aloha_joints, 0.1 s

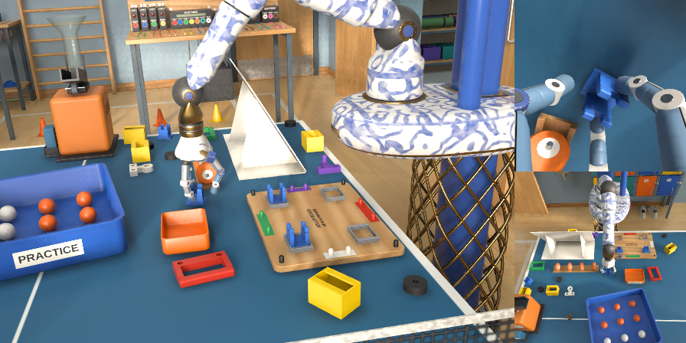R joints -6 60 -4 85 5 35 6, 583 32 34, 0 -1 -100, 100 -9 0, 46, tips 0 -39 147, 25 11 149, -25 10 149. Torso joints 591. Base. Camera 604 1261 566, -13 -92 -37, -99 16 -5
[-0.111, 1.043, -0.067, 1.490, 0.086, 0.613, 0.100, 0.33, 0.000, -0.039, 0.147, 0.025, 0.011, 0.149, -0.025, 0.010, 0.149, 0.591, 0.000, 0.000, 0.000]

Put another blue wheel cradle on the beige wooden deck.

[-0.111, 1.044, -0.067, 1.490, 0.086, 0.613, 0.101, 0.22, 0.000, -0.039, 0.147, 0.014, 0.010, 0.146, -0.013, 0.009, 0.146, 0.591, 0.000, 0.000, 0.000]
